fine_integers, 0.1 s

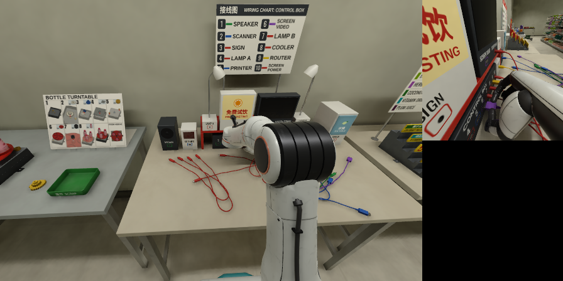R 744 -110 34, 60 -3 -80, -3 -100 2, 5, tips 22 47 154, 28 82 157, 9 64 89, -14 62 79, -31 60 72. Base. Head -3 37. Camera 27 152 622, 80 -4 -60, -5 -100 0
74363,-11021,3411,29501,-336,9920,475,2226,4709,15410,2774,8249,15708,906,6378,8873,-1401,6169,7949,-3126,5966,7171,0,0,0,-513,6441

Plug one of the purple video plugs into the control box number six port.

74732,-10934,3434,29534,-246,9923,0,2747,7203,14314,3077,5850,14307,904,6375,8884,-1416,6178,7958,-3154,5968,7087,2,2,1,-512,6444
